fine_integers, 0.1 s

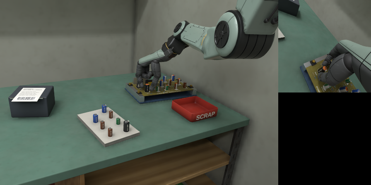R 684 -18 838, 3 3 -100, 82 57 4, 12, tips 19 34 148, 21 79 150, 8 52 90, -13 48 80. Camera -141 365 1177, 85 -36 -38, -37 -93 5
68412,-1773,83796,14428,27748,612,1242,1929,3399,14846,2074,7856,14975,803,5246,8999,-1349,4825,7982

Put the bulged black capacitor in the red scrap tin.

68376,-1769,83745,14406,27744,598,1278,1974,3420,14841,2059,7901,14981,799,5237,9000,-1350,4828,8018
